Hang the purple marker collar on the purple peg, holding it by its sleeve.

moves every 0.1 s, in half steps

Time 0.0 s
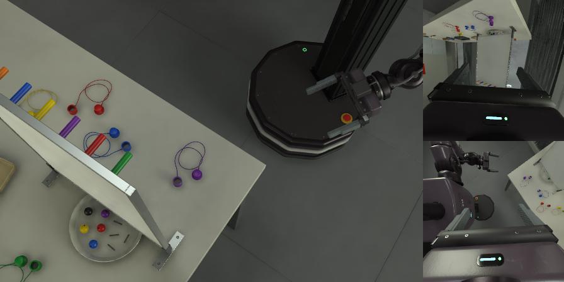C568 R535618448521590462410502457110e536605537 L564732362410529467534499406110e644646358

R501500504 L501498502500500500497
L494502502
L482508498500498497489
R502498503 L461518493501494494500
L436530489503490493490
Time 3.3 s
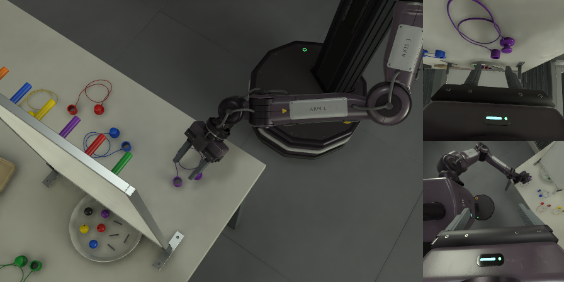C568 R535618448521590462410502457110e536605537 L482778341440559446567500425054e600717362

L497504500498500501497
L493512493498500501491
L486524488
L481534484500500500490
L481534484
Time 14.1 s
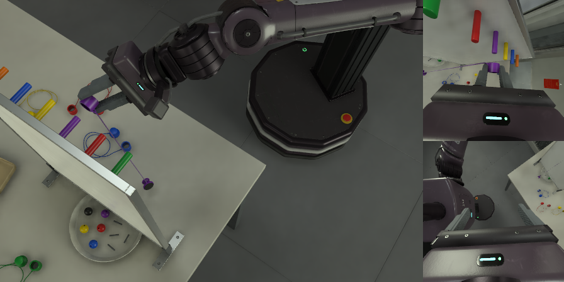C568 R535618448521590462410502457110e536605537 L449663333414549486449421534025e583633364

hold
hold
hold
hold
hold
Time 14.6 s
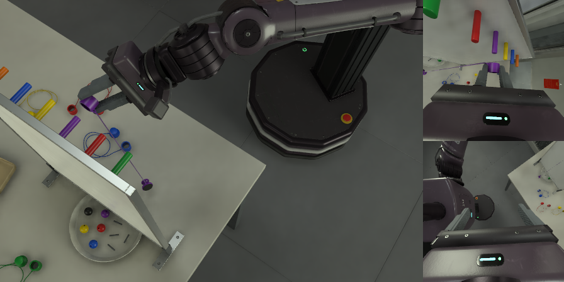C568 R535618448521590462410502457110e536605537 L449663333414549486449421534025e583633364

hold
hold
hold
hold
L501498502
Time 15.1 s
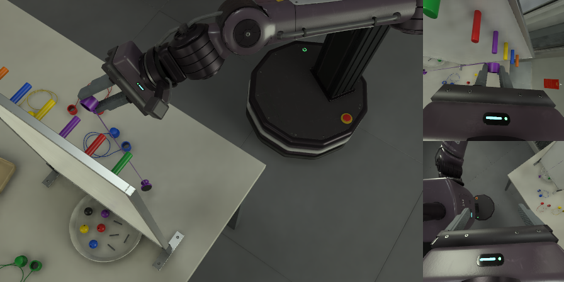C568 R535618448521590462410502457110e536605537 L449663333414549486449421534025e583633364

L499496496
L497496490
L496496483
L492496479
L488496476
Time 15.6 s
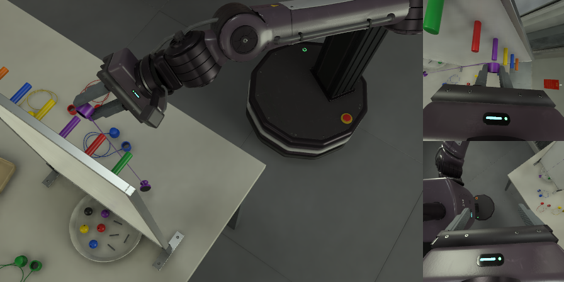C568 R535618448521590462410502457110e536605537 L447663328414549487449421535025e580635365

L484498477
L485498479
L486500480
L489500481
L492502489
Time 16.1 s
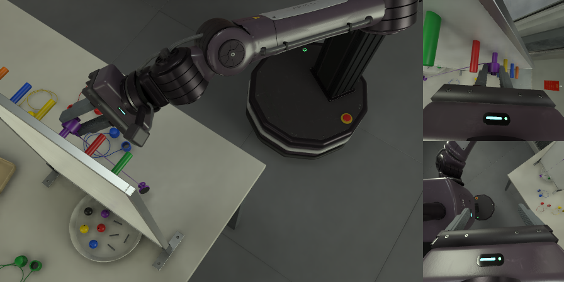C568 R535618448521590462410502457110e536605537 L442663322414549487449421534025e571639368

L498502497
L501498502
L504498502
hold
hold
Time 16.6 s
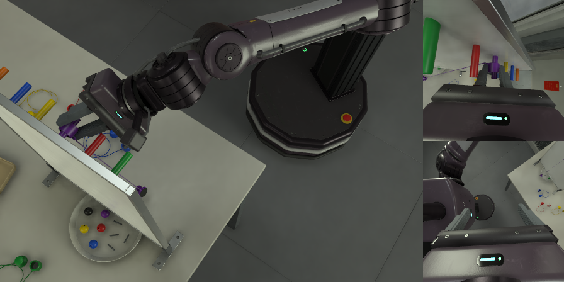C568 R535618448521590462410502457110e536605537 L442663321414549487449421535025e570640369

hold
hold
hold
hold
L507498503
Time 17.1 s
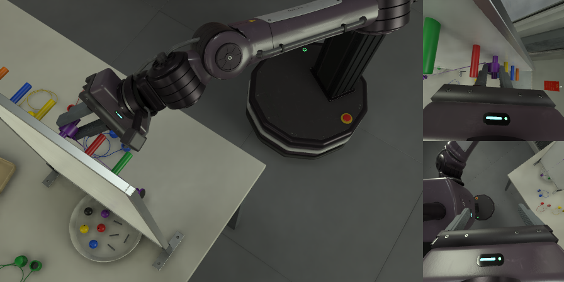C568 R535618448521590462410502457110e536605537 L442664321414549486449421535025e570640369

hold
L504498502
hold
hold
hold
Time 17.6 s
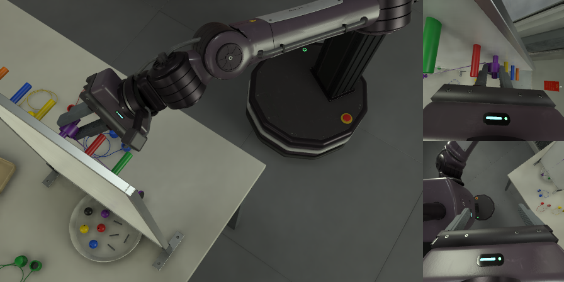C568 R535618448521590462410502457110e536605537 L442664321414549486449421534025e570640368

hold
hold
hold
hold
hold
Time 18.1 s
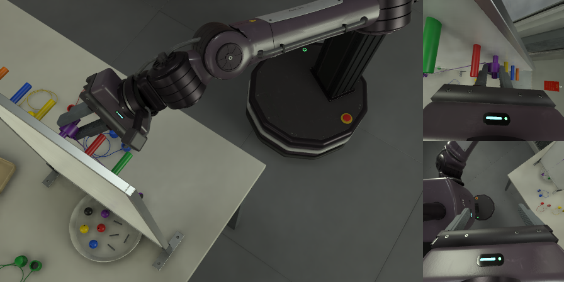C568 R535618448521590462410502457110e536605537 L442664321414549486449421534025e570640368

hold
hold
hold
hold
hold
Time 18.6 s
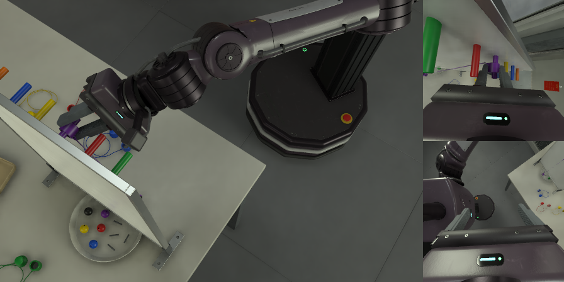C568 R535618448521590462410502457110e536605537 L442664321414549486449421534025e570640368

hold
hold
hold
hold
hold
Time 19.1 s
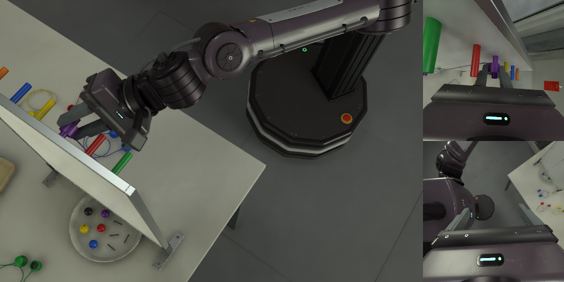C568 R535618448521590462410502457110e536605537 L442664321414549486449421534025e570640368

hold
hold
hold
hold
hold
